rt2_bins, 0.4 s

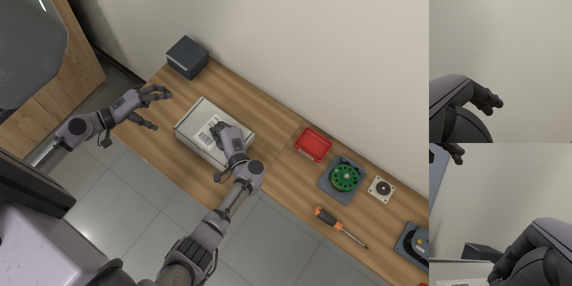R 520 12 94, 17 72 -67, 61 46 64, 0, tips 15 43 124, 21 52 126, 5 49 124, -11 41 60, -27 39 55. L 428 141 229, 57 -59 -57, -75 -9 -66, 96, tips 15 10 124, 26 -104 125, 5 -104 126, -11 -40 66, -27 -38 59. Base. Camera 164 -250 1132, 29 21 -93, 61 -79 1

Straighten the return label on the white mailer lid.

0 114 128 132 128 128 128 255 128 126 128 128 129 128 128 129 129 128 128 129 128 128 128 128 128 128 128 128 128 0 128 128 128 128 128 128 128 128 128 128 128 128 128 128 128 128 128 128
